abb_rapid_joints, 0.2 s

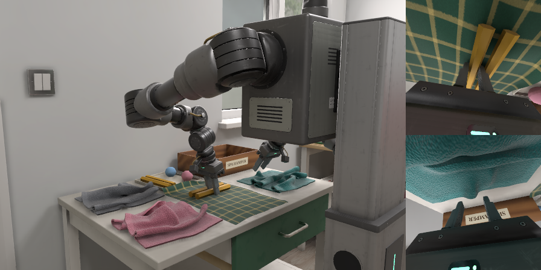R joints 10 35 -3 118 -83 -60 102, 490 -352 44, 57 0 -82, -1 100 0, 45. L joints 71 6 -98 89 -63 -17 80, 453 -39 15, 1 -28 -96, 100 3 0, 22. Torso joints 755. Base. Camera -420 796 410, 74 -66 -15, -67 -74 0
T_ROB_R: MoveAbsJ [9.8,34.9,-3.4,117.7,-82.9,-60.1,101.5], vmax, fine, tool0;
T_ROB_R: g_MoveTo 45.2;
T_ROB_L: MoveAbsJ [71.3,5.9,-97.9,89.4,-63.3,-16.5,79.7], vmax, fine, tool0;
T_ROB_L: g_MoveTo 21.9;
Set_torso [754.9];
Set_base [0.0,0.0,0.0];

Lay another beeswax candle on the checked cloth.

T_ROB_L: MoveAbsJ [71.2,5.9,-97.9,89.4,-63.2,-16.5,79.7], vmax, fine, tool0;
T_ROB_L: g_MoveTo 36.9;
